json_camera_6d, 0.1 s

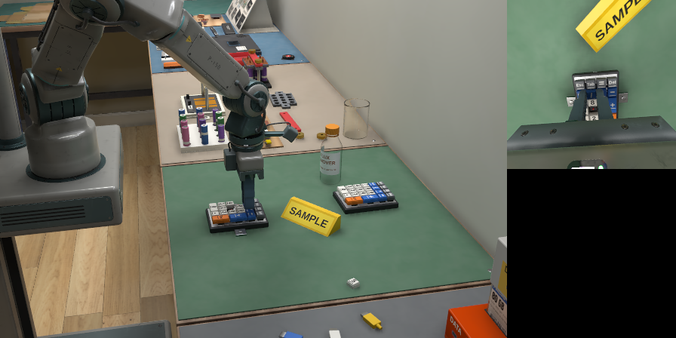R -11 64 1263, 2 90 44, 17 43 -88, 16. Base. Camera 652, -2 -90 -44
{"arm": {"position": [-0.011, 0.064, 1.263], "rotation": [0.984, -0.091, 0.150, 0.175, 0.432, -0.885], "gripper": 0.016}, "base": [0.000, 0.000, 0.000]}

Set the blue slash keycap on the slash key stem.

{"arm": {"position": [-0.011, 0.064, 1.263], "rotation": [0.986, -0.087, 0.143, 0.166, 0.433, -0.886], "gripper": 0.026}, "base": [0.000, 0.000, 0.000]}
